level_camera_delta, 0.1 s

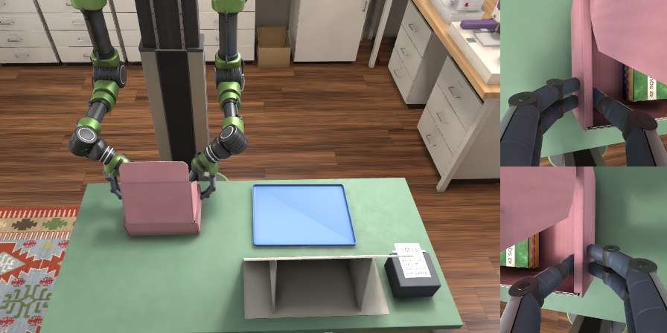R -397 1050 830, 25 91 -32, -97 22 -11, 5, tips 0 -11 145, 12 11 146, -12 11 146. L -164 1051 837, -23 91 -34, -97 -23 6, 5, tips 0 11 145, 12 -12 146, -12 -11 147. Base. Camera 1971, 1 74 68, 100 -1 0

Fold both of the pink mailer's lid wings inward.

R499509505492500500495t500515493i500489495m500487495 L500508505492499500495t500484492i500510496m500514494 B500500500
